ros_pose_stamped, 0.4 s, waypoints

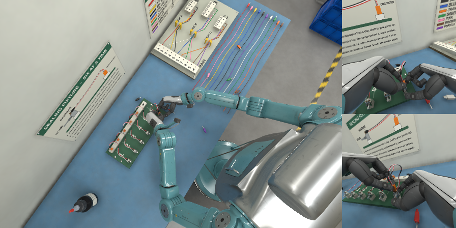R 541 114 41, -17 85 -50, 98 20 0, 8, tips 15 32 123, 15 63 125, 7 45 62. L 547 127 75, 18 -46 -87, -95 -32 -3, 0, tips 15 -37 124, 16 -54 125, 7 -45 64. Base. Camera 341 228 1139, 15 -14 -98, -68 -73 0
right_pose: {position: {x: 0.5408, y: 0.1136, z: 0.0407}, orientation: {x: -0.546, y: -0.671, z: -0.318, w: 0.387}}
right_gripper: {position: 0.0076}
right_thumb: {thumb_x: 0.0155, thumb_y: 0.0316, thumb_z: 0.1233}
right_index: {index_x: 0.0151, index_y: 0.0635, index_z: 0.1251}
right_middle: {middle_x: 0.0068, middle_y: 0.0451, middle_z: 0.0622}
left_pose: {position: {x: 0.5465, y: 0.1268, z: 0.0752}, orientation: {x: 0.785, y: -0.565, z: 0.215, w: 0.137}}
left_gripper: {position: 0.0000}
left_thumb: {thumb_x: 0.0148, thumb_y: -0.0371, thumb_z: 0.1237}
left_index: {index_x: 0.0162, index_y: -0.0544, index_z: 0.1254}
left_middle: {middle_x: 0.0065, middle_y: -0.0452, middle_z: 0.0635}
base: {forward: 0.0000, left: 0.0000, turn_left: 0.000}

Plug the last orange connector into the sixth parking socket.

right_pose: {position: {x: 0.5393, y: 0.1135, z: 0.0397}, orientation: {x: -0.545, y: -0.672, z: -0.317, w: 0.388}}
right_gripper: {position: 0.0071}
right_thumb: {thumb_x: 0.0154, thumb_y: 0.0305, thumb_z: 0.1234}
right_index: {index_x: 0.0151, index_y: 0.0646, index_z: 0.1252}
right_middle: {middle_x: 0.0068, middle_y: 0.0451, middle_z: 0.0621}
left_pose: {position: {x: 0.5457, y: 0.1259, z: 0.0719}, orientation: {x: 0.785, y: -0.565, z: 0.215, w: 0.137}}
left_gripper: {position: 0.0002}
left_thumb: {thumb_x: 0.0162, thumb_y: -0.0501, thumb_z: 0.1192}
left_index: {index_x: 0.0183, index_y: -0.0412, index_z: 0.1201}
left_middle: {middle_x: 0.0065, middle_y: -0.0446, middle_z: 0.0637}
base: {forward: 0.0001, left: 0.0002, turn_left: 0.000}
